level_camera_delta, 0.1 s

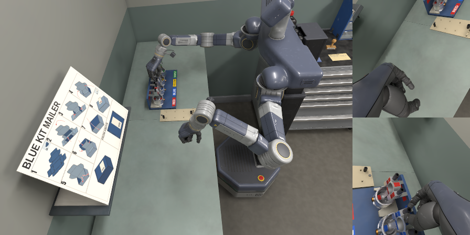R -212 917 1096, -2 100 0, -73 -2 -68, 2, tips 14 35 125, 16 60 125, 7 45 74, -9 41 65, -21 40 59. L 3 833 557, 24 96 -11, 87 -26 -43, 12, tips 15 -27 124, 15 -65 125, 7 -43 74, -10 -40 66, -22 -39 60. Base. Camera 1074, -7 77 64, 100 9 0

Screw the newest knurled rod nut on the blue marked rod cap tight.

R500500499500500500506t500496500i501505500m500500500r500500500l500500499 L500500500500500500499t500500500i499500500m500500500r500500500l500500500 B500500500
